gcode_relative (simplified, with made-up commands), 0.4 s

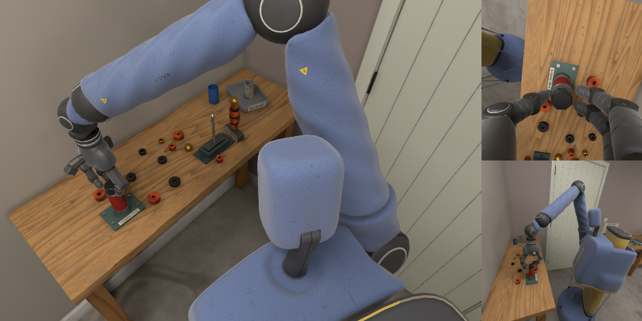R 533 290 140, 0 0 -100, 85 52 0, 45, tips 0 -35 176, 15 33 178, -15 33 178. Base. Camera -118 190 881, 60 -28 -75, -41 -91 2

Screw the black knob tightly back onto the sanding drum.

G91 G1 X0.3 Y-0.5 Z0.8 A-0.1 B-0.6 C-0.9 S27.0
M100 (thumb) 0.0 10.9 0.0
M100 (index) 0.0 -10.7 0.0
M100 (middle) 0.0 -12.9 0.2
